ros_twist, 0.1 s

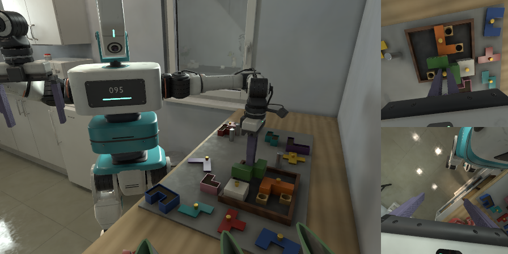R 285 -215 304, 0 0 -100, 0 100 0, 128. L 334 448 118, 0 0 -100, 77 -64 1, 13. Base. Camera 983 119 537, -91 16 -38, 18 98 -1

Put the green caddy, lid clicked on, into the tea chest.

right_twist: {linear: {x: 0.000, y: 0.000, z: 0.000}, angular: {x: 0.00, y: 0.00, z: 0.00}}
right_gripper: {position: 0.128}
left_twist: {linear: {x: 0.000, y: 0.000, z: -0.019}, angular: {x: 0.00, y: 0.00, z: 0.00}}
left_gripper: {position: 0.000}
cmd_vel: {linear: {x: 0.000, y: 0.000}, angular: {z: 0.00}}
